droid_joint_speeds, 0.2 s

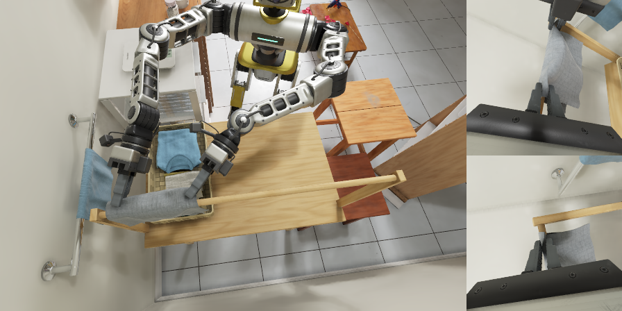R joints 109 24 -108 49 -120 28 -43, 790 -227 347, 97 2 -24, -23 -10 -97, 10. L joints 110 1 -107 53 47 -30 -8, 727 -68 345, 92 -34 -20, -24 -10 -97, 12. Torso joints 282. Base. Camera 829 61 885, -38 -10 -92, -26 97 0

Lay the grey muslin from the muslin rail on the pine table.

[0.02, 0.05, 0.00, 0.08, -0.04, 0.02, 0.04, 0.93, 0.03, 0.02, 0.01, 0.06, 0.01, -0.04, 0.01, 0.92, 0.000, 0.000, 0.000, 0.00]
